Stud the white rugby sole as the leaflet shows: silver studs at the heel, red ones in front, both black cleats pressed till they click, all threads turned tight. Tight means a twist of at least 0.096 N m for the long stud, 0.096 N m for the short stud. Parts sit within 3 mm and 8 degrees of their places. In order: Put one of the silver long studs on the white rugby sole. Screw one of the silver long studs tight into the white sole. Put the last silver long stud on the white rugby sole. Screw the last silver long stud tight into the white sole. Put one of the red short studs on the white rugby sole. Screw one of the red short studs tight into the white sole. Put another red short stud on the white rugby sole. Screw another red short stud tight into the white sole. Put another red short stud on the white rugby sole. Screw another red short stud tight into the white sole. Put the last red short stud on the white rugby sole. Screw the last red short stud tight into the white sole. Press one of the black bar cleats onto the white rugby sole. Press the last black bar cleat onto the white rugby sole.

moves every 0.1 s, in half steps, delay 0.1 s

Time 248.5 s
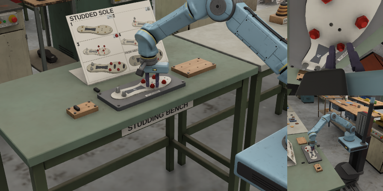C527 R503678615500600500600500506026e566589579

R503500488500388500500e518500518
R507500489500390500500e520500520
R509500493500390500500e522500520
R509500493500390500500e522502520
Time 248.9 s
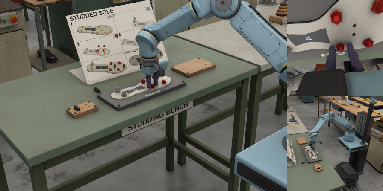C527 R504678612500600500561500579026e571589583

R510500495500390500500e522502520
R512500497500392500500e522502522
R512500501500394500500e522504522
R510502503500394500500e520508522
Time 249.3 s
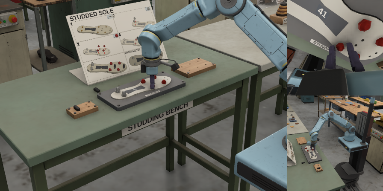C527 R507678612500600500483500599026e575590588

R511502505500396500500e520508520
R509500507500398500500e520508520
R505500508500410500500e516510519
R499500508500432500500
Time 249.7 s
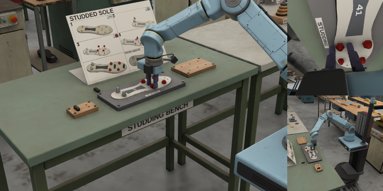C527 R508678613500600500420500560026e579592592

R497500506500456500474
hold
hold
R500500500500500500500
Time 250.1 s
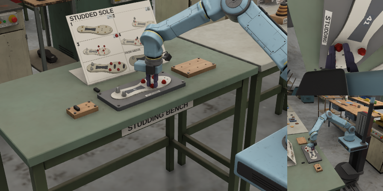C527 R508678614500600500410500543017e579593593

hold
hold
R500500500500518500500
R498500498500554500500
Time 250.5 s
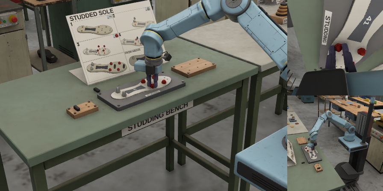C527 R508678614500600500411500545016e579593593

R496500496500584500500
R494500497500596500500
R493500495500598500500
R494500497500600500500e486494483
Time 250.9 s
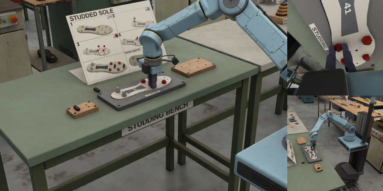C527 R507678613500600500455500589016e577591590

R492500499500604500500
R492500501500606500500
R492500501502606500500
R494500503502606500500
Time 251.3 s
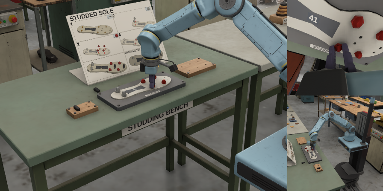C527 R505678613500600500541500591016e572589584

R494500505500608500500e484496483
R495500507500610500500
R497500506502610500500
R497500506500610500500
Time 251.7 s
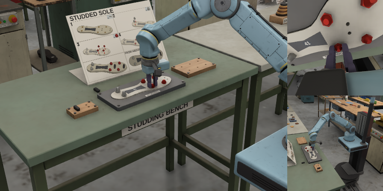C527 R504678614500600500595500530016e568588580

R499500508500610500500
R501500508500610500500
R503500508500612500500e486498481
R505500506500614500500e486498481
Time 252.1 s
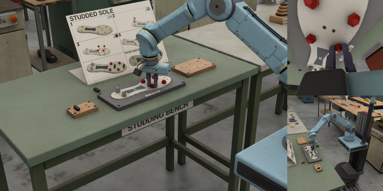C527 R505678616500600500586500448016e564588575

R505500506500616500500
R506500503500608500500
R506500501502592500500
R504500502502566500500
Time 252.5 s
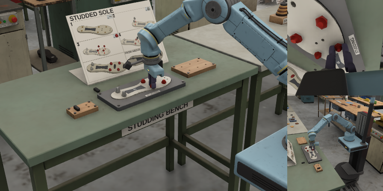C527 R506678617500600500521500402016e560587570

R502500502500532500500
hold
R500500500
hold
R500500500500500500510
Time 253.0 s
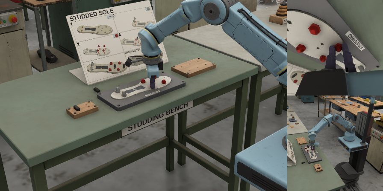C527 R506678617500600500507500400016e559588569

hold
hold
hold
R498500502500490500500
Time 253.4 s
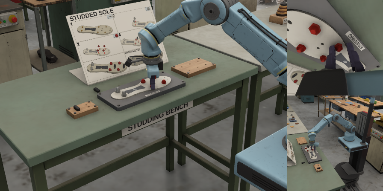C527 R506678617500600500507500400026e559587569

R496500504500472500500
R494500505500446500500
R492500499500416500500e517504524
R491500495500396500500
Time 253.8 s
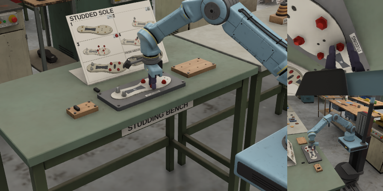C527 R505678618500600500537500407026e560588571

R491500495500390500500
R491500491500390500500
R495500488500390500500
R499500488500390500500
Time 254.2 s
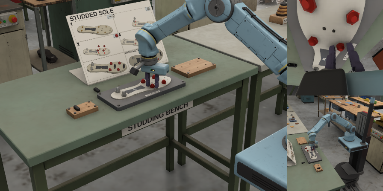C527 R503678616500600500594500466026e564589576

R499500488500388500500
R503502490500390498500e520504524
R505500489500388498500
R507500491500388500500
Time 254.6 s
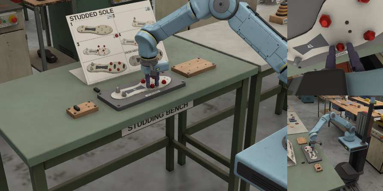C527 R504678613500600500582500558026e569589582

R509500491500390500500
R512500495500390500500
R510500497500392500500
R510500499500394500500
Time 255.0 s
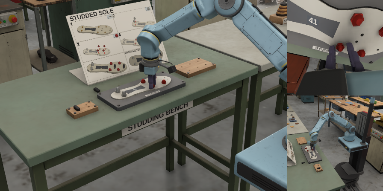C527 R506678612500600500511500599026e573589586

R510500501500396500500e525508526
R513500505500396500500
R511502507500398500500
R507500505500402500500
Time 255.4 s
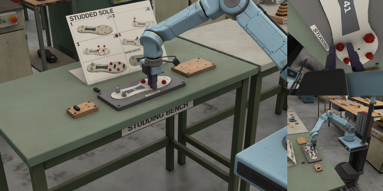C527 R508678612500600500444500583026e577591590

R501500508500422500500
R497500508500448500474
R497500506500474500500
R498500500500492500500
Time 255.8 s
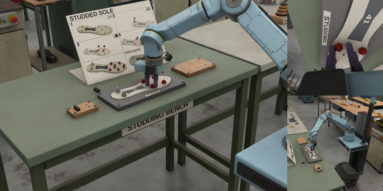C527 R508678614500600500410500544017e579593593

R500500500
hold
hold
R500500500500506500500
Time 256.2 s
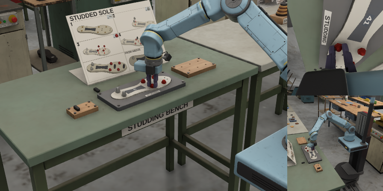C527 R508678614500600500410500543016e579593593

R498500498500538500500
R497500494500574500500
R495500494500594500500e491492487
R493500495500598500500
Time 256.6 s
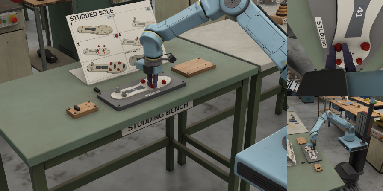C527 R507678613500600500440500580016e577592591

R494500497500602500500
R492500499500604502500
R492500501500604502500
R492500501500604500500
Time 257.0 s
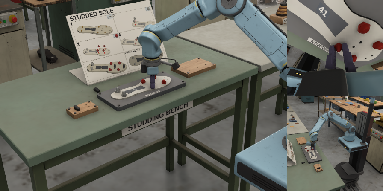C527 R506678613500600500515500599016e573590586

R492500503500606500500e484498483
R492500505500608500500
R494500505500610500500
R495500507500610500500
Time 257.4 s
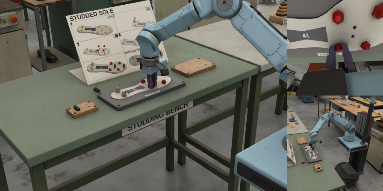C527 R505678614500600500576500565016e570589583

R497500506500608500500
R499500508500610500500
R501500508500610500500
R503500508500614500500e486496481
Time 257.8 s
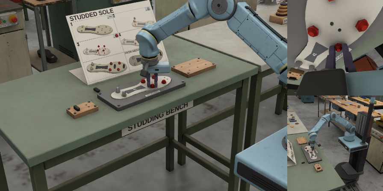C527 R504678615500600500599500486016e566589578

R503500508500614500500e486496481
R505500506500616500500e484496478
R506500503502614500500
R506500501500598500500
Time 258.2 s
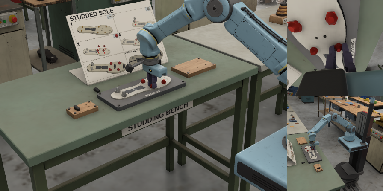C527 R505678617500600500544500410016e561588572

R506500501500580500500
R504500502500546500500
hold
hold
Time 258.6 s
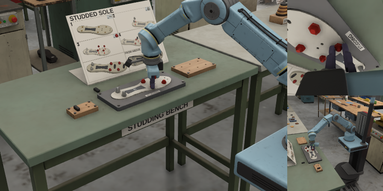C527 R506678617500600500507500400016e560587569

hold
R500500500500500500510
hold
hold
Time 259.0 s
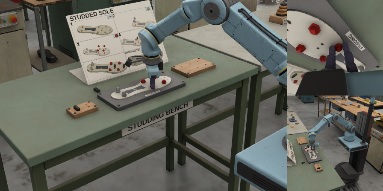C527 R506678617500600500507500400026e560587569

hold
R498500500500496500500
R496500504500480500500
R495500507500458500500
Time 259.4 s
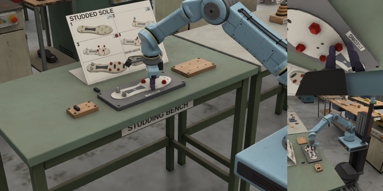C527 R506678617500600500514500401026e560588570

R494500503500428500500
R492500497500402500500e517504524
R491500493500390500500e519504526
R491500493500390500500e516504522
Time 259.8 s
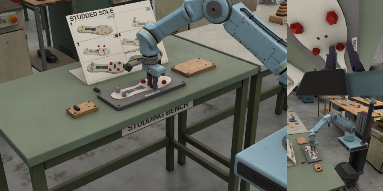C527 R504678617500600500565500424026e562589573

R493500491500390500500e516504521
R497500488500388500500e516502521
R501500488500388500500e518500518
R501500488500390500500e518500518
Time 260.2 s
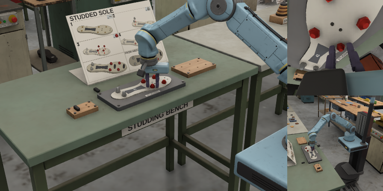C527 R503678615500600500600500510026e566589579

R503500490500388500500e520500520
R505500489500388500500e520500518
R509500491502388500500e522500520
R511500493500390500500
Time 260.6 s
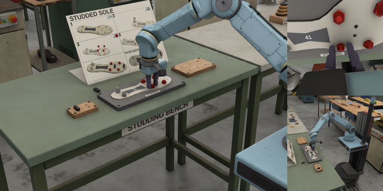C527 R504678612500600500566500575026e570589583

R512500497500392500500
R512502499500392500500
R510500501500394500500
R510500503500396500500
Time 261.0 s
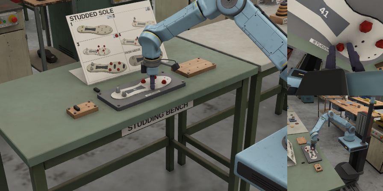C527 R507678612500600500479500598026e576590588

R510500503500396500500
R509500507500398500500e520512522
R505500510500414500500e514514521
R499500508500436500474e505514514
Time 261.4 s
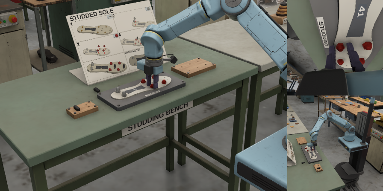C527 R509678613500600500419500558026e579592592

R497500506500462500500
hold
R498500500500498500500
hold
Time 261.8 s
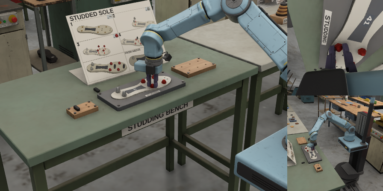C527 R508678614500600500410500543016e579594593

R500500500
hold
R500500498500528500500e488488485
R498500496500570500500
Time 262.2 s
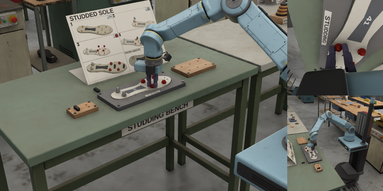C527 R508678614500600500411500546016e579594593

R495500494500594500500
R494500497500602500500
R494500497500602500500
R492500499500604500500
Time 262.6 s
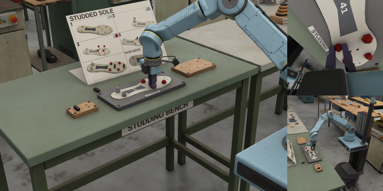C527 R507678613500600500472500596016e575590587

R492500499500606500500
R492500501500606500500
R492500501500608500500
R494500503500608500500
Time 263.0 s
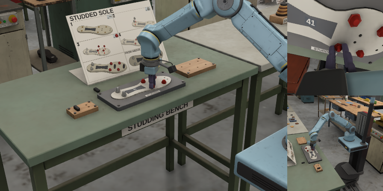C527 R505678613500600500542500591016e571589583

R494500505500610500500
R495500507500612500500
R497500508500612500500e482500482
R499500508500612500500e484500483
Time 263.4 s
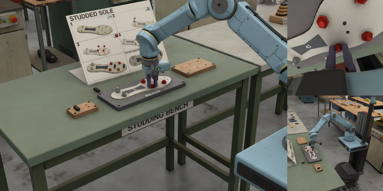C527 R504678614500600500598500518016e565588577

R501500508500612500500e484500479
R501500508500612500500e482500478
R503500506500612500500e482498478
R505500506500612500500
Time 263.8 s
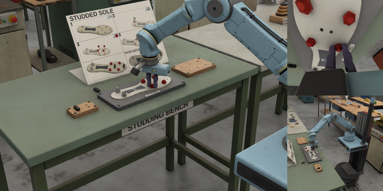C527 R505678616500600500578500437016e561588572

R506500503500608500500
R504500504500588500500
R504500502500568500500
R504500500500550500500
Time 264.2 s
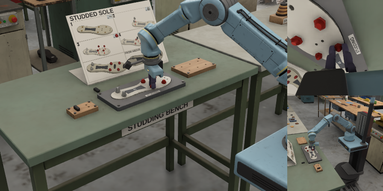C527 R506678617500600500526500404016e558588569

R502500500500534500500
R500500502500518500500
hold
hold
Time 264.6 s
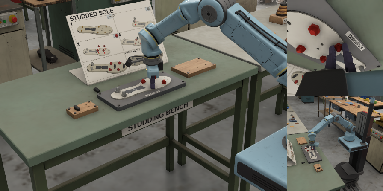C527 R506678617500600500505500400016e557588566

R500500500500502500510
hold
hold
hold
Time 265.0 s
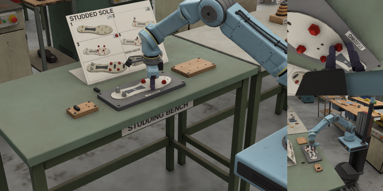C527 R506678617500600500505500400026e557588566

R500500500
R498498504
R499498508
R501498506
hold
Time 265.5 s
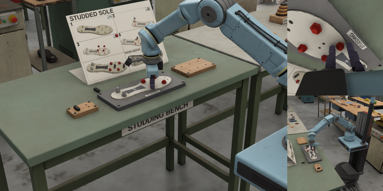C527 R506678618500600500505500400026e557588567

hold
hold
R500488500
R500474500
R500458500
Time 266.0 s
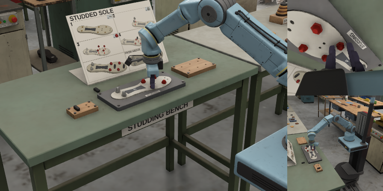C527 R506676618500600500505500400026e558587566

R500446500
R500446500
R500460500
R500480500
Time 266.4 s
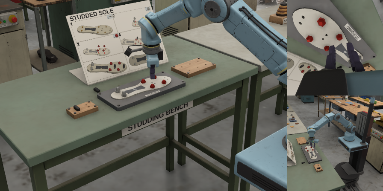C527 R506665618500600500505500400026e560583565

hold
R500500500
hold
B500501500
B500505500
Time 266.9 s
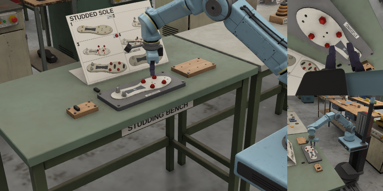C527 R506664618500600500505500400026e560583564

B500512500
B500521500
B500530500
B501538500
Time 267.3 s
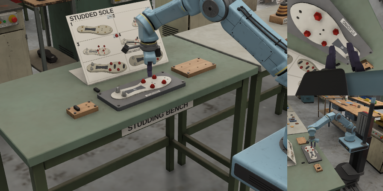C527 R502664615500600500505500400026e556583561

B501544500
B500550500
B500556500
B501561499
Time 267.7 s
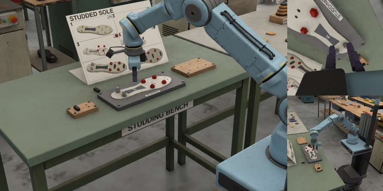C527 R485664601500600500505500400026e536583546

B501564499
B500565500
B500567500
B501567500
